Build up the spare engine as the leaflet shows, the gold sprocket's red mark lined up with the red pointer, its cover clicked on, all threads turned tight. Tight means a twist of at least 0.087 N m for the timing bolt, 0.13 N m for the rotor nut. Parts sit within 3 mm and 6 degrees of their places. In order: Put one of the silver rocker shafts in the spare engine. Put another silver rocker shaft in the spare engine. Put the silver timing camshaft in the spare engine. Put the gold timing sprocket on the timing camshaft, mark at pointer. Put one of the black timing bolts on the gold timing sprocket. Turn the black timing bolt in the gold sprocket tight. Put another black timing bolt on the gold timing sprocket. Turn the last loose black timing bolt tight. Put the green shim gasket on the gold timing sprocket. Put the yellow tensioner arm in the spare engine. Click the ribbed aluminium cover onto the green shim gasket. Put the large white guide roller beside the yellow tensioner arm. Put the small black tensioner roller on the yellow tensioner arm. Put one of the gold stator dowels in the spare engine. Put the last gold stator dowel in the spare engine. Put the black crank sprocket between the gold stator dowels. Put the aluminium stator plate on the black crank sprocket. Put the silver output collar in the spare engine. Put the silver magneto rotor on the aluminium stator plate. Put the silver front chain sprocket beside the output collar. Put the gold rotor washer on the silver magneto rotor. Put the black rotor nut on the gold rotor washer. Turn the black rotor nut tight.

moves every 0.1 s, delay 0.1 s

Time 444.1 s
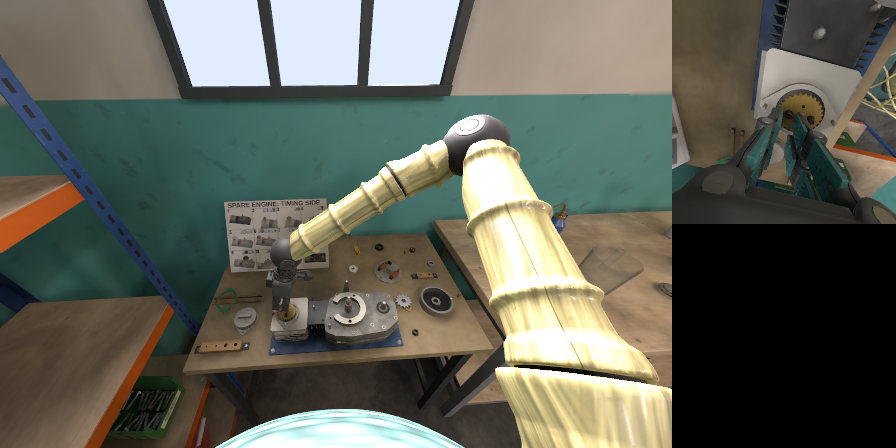C538 R456664353480598497517500402016e568542361

R502500494500459500500e510521505
R503500495500459500500e506519504
R503500495500458500500e502519504
R504500495500456500500e501519504
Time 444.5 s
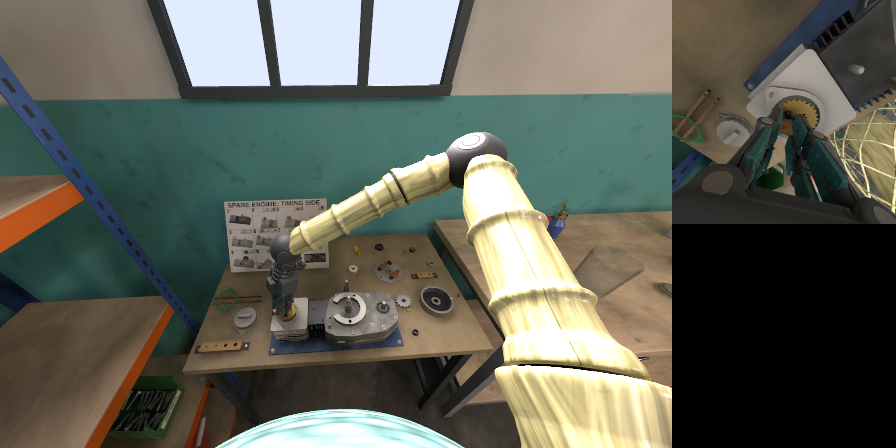C538 R457663351485598486571500430016e572550363

R505500496500454500500e498517504
R506501497500452500500e495516504
R507501498500451499500e492513504
R507500500500450499500e490508503
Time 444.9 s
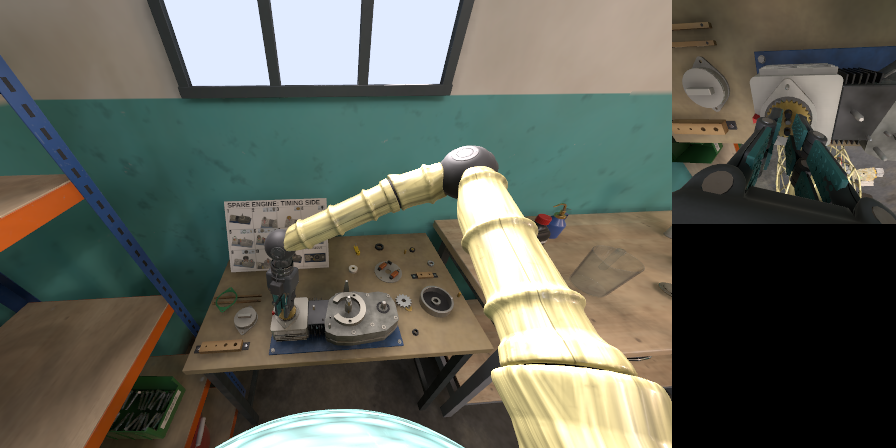C538 R460664349498598479600500494016e570557364

R507500501500447500500e488505502
R506500502500445500500e486503502
R506501504501444500500e487502502
R505501504501453500484e489501501
